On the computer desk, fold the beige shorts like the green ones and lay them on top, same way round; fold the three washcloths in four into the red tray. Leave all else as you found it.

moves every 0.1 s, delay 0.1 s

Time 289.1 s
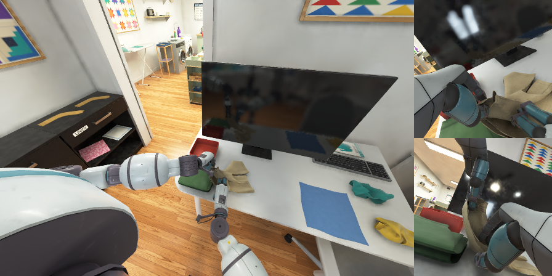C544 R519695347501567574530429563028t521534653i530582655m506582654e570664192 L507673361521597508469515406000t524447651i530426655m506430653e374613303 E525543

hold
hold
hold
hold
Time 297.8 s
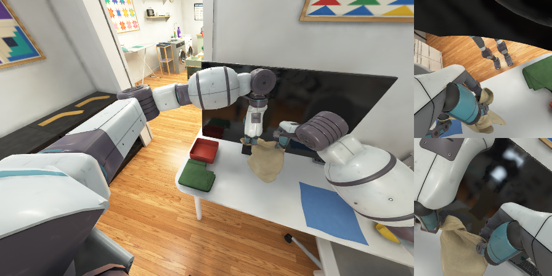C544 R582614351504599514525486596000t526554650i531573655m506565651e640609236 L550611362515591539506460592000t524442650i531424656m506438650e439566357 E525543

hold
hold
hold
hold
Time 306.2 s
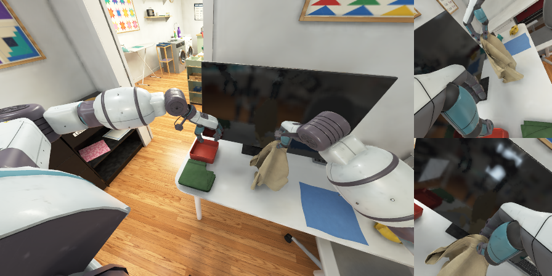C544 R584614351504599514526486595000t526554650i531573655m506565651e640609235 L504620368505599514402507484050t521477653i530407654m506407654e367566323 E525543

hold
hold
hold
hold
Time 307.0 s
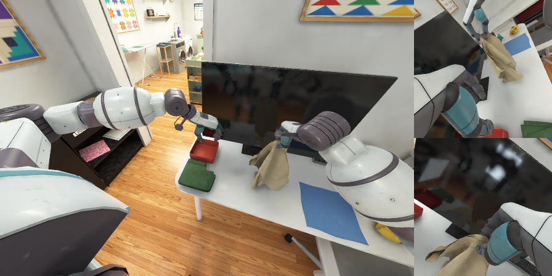C544 R584614351504599514526486595000t526554650i531573655m506565651e640609235 L504620368505599514402507484050t521477653i530407655m506407654e367566323 E525543

hold
hold
hold
hold
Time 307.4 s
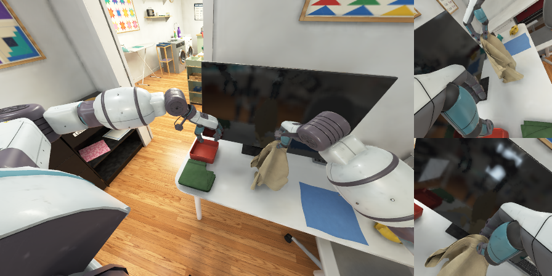C544 R584614351504599514526486595000t526554650i531573655m506565651e640609235 L504620368505599514402507484050t521477653i530407654m506407654e367566323 E525543

hold
hold
hold
hold
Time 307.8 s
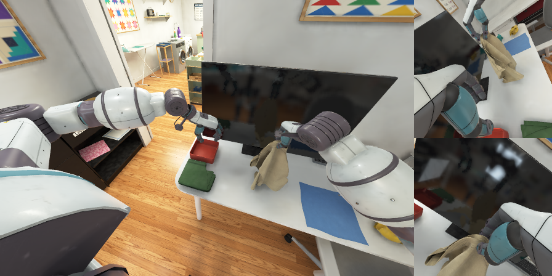C544 R584614351504599514526486595000t526554650i531573655m506565651e640609235 L504620368505599514402507484050t521477653i530407654m506407654e367566323 E525543

hold
hold
hold
hold
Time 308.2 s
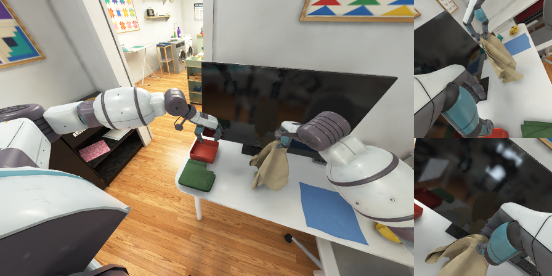C544 R584614351504599514526486595000t526554650i531573655m506565651e640609235 L504620368505599514402507484050t521477653i530407654m506407654e367566323 E525543

hold
hold
hold
hold
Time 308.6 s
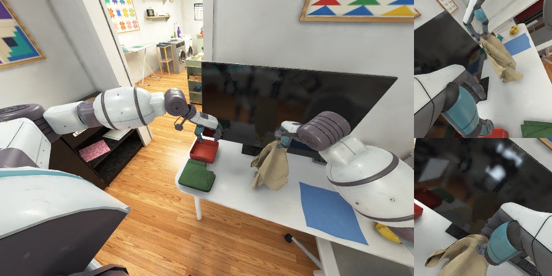C544 R584614351504599514526486595000t526554650i531573655m506565651e640609235 L504620368505599514402507484050t521477653i530407654m506407654e367566323 E525543

hold
hold
hold
hold
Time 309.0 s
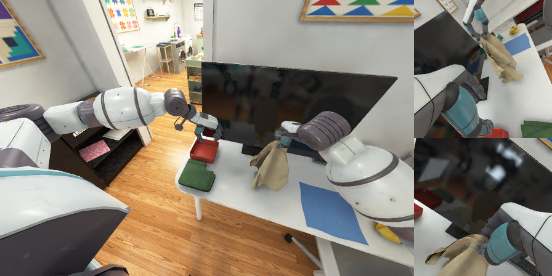C544 R584614351504599514526486595000t526554650i531573655m506565651e640609235 L504620368505599514402507484050t521477653i530407655m506407654e367566323 E525543

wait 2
L502501498499497498500
L503502496498494496500
L504504494497492494500
L505504494497490492500
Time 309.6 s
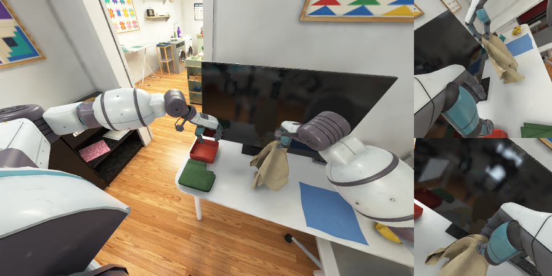C544 R583614351504599514526486595000t526554650i531573655m506565651e640609235 L505620367508599512403510479050t521477653i530407654m506407654e366567322 E525543

L507505493497488490500
L507506492497487489500i500501500
L507506492496486489500
L508506492496487489500
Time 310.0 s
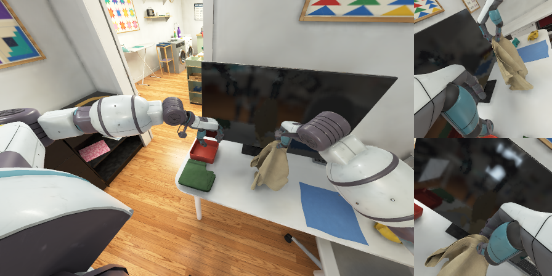C544 R584614351504599514526486595000t526554650i531573655m506565651e640609235 L508622364519598510410521462050t521477653i530407654m506407654e363568319 E525543

L509506493496487490500t500499500
L509506493496487490500
L509506493496486489500
L510506492497486489500
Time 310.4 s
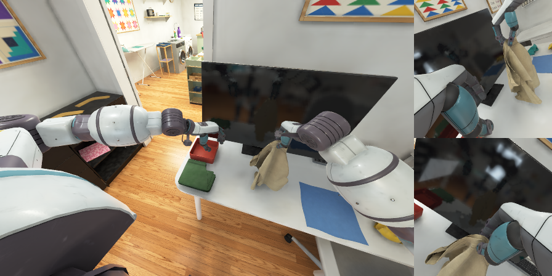C544 R584614351504599514526486595000t526554650i531573655m506565651e640609235 L512624362531595508423530444049t521477653i529408654m506407654e362573316 E525543

L510507492497487489500e501517495
L510507492496487490500
L510506493496487490500m500501500
L510506493496486489500
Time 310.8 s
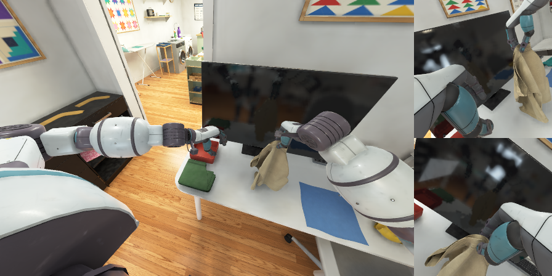C544 R583613351504599514526486595000t526554650i531573655m506565651e641609235 L516627358543590510440537429049t521476653i529408654m506407654e363581314 E525543

L511507493497486489500
L511507493496486489500
L511507493496486490500t500499500i500501500
L511507493496487490500
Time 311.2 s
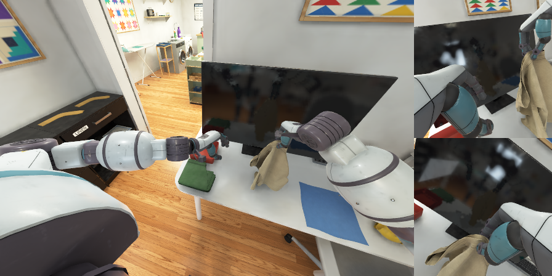C544 R583613351504599514526486595000t526554650i531573655m506565651e641609235 L521629356554583514461540417048t521476653i529408654m506408654e367594310 E525543

L512507492497487490500
L512507492497486490500
L512507492496486490500e520542485
L513507492496486490500e522542485
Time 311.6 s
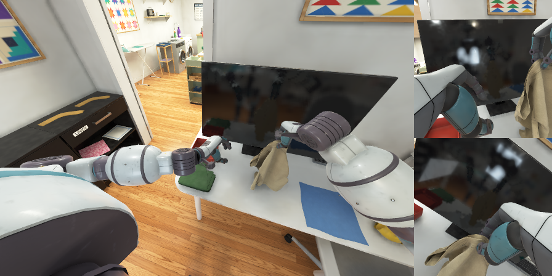C544 R583613351504599514526486595000t526554650i531573655m506565651e640609235 L526631353562575521483539410047t522476653i529408654m506408654e373611305 E525543

L513507493497486490500
L513509492496486490500
L513507493496487489500
L514507493496487489500
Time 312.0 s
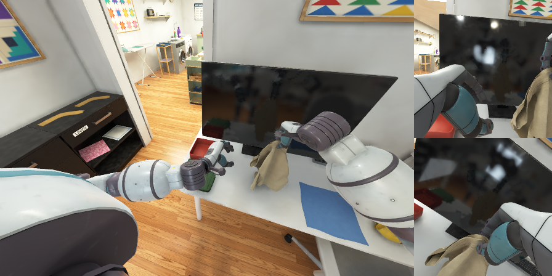C544 R583613351504599514526486595000t526554650i531573655m506565651e640609235 L531634350568567529506534406047t522476653i529408654m506408654e383628296 E525543

L515508494497486490500
L516508495497486490500e537538476
L516507495496486490500
L517507496496487490500
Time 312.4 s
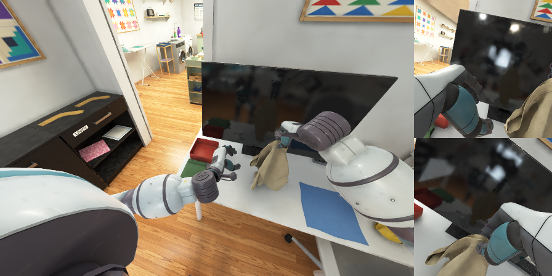C544 R583613351504599514526486595000t526554650i531573655m506565651e640609235 L537636349571559539529527408047t522476653i529408654m506408654e398643287 E525543

L517508496496487490500
L518507497496486490500
L518507497496486490500e544525476
L519507497496486490500e543521478
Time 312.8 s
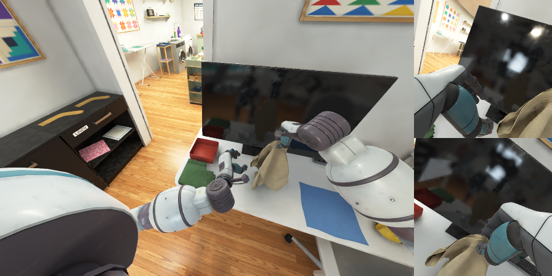C544 R583613351504599514526486595000t526554650i531573655m506565651e641609235 L544639348570551549549516414047t522476653i529408654m506408654e415655276 E525543

L518507498497487490500e541518479
L517506499497488491500
L514506499497491493500
L510502499498493494500
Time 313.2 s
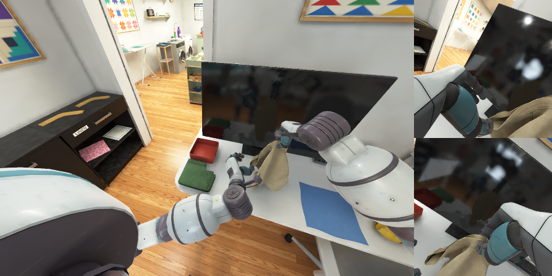C544 R583614351504599514526486595000t526554650i531573655m506565651e640609235 L551641348567544559564504424047t522476653i529408654m506408654e430661268 E525543

L505502499499496497500
hold
hold
hold
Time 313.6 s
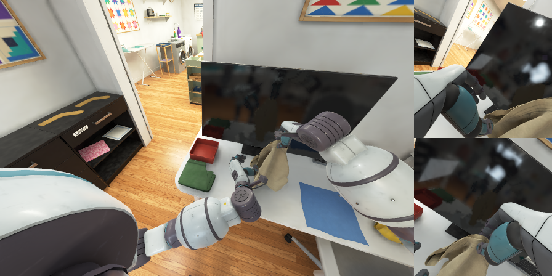C544 R583613351504599514526486595000t526554650i531573655m506565651e640609235 L553642348566543562568500427047t522476653i529408654m506408654e433662266 E525543

hold
hold
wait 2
L501501501
L508505508
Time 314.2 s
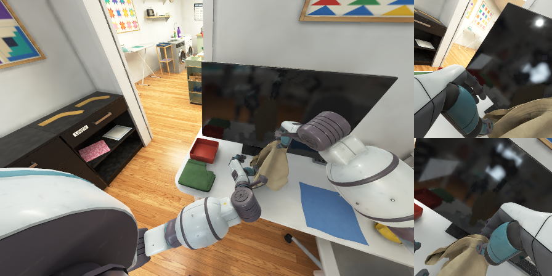C544 R583613351504599514526486595000t526554650i531573655m506565651e640609235 L553642348566543562568501427047t522476653i529408654m506408654e433662266 E525543

L515510514
L519512518e516500510
L519513518e516499511
L518513518e516499511
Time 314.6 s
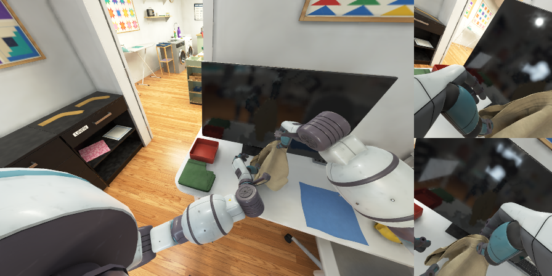C544 R583614351504599514526486595000t526554650i531573655m506565651e640609235 L560647354566543562568501427047t522476653i529408654m506408654e439662269 E525543

L517512517e516498509
L510508511e510499506
L504502504e504499502
hold
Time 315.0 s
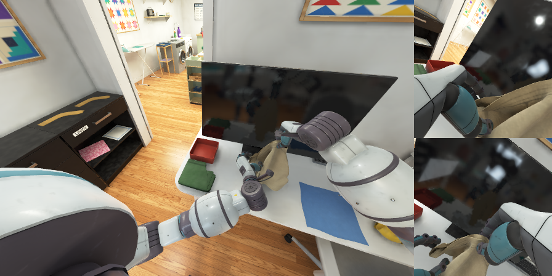C544 R583614351504599514526486595000t526554650i531573655m506565651e640609235 L564650359566543562568501427047t522476653i529408654m506408654e443662272 E525543

hold
hold
hold
hold
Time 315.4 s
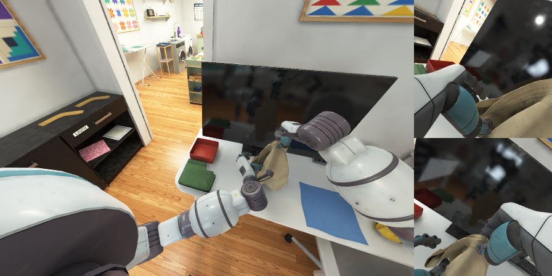C544 R583614351504599514526486595000t526554650i531573655m506565651e640609235 L564650359566543562568501427047t522476653i529408654m506408654e444662272 E525543

L500500500
hold
hold
L500500499
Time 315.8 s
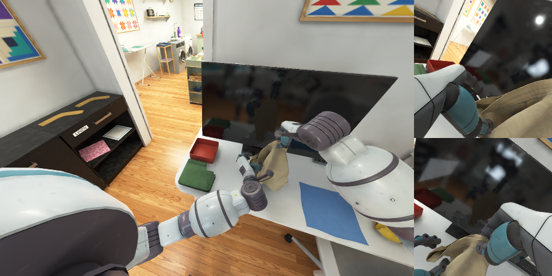C544 R584614351504599514526486595000t526554650i531573655m506565651e641609235 L564650359566543562568501427047t522476653i529408654m506408654e444662272 E525543

hold
hold
hold
hold
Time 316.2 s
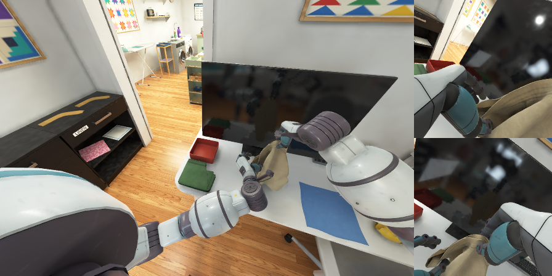C544 R583614351504599514526486595000t526554650i531573655m506565651e640609235 L564650359566543562568501427047t522476653i529408654m506408654e444662272 E525543

hold
hold
hold
Lt500497500i500503500m500504500
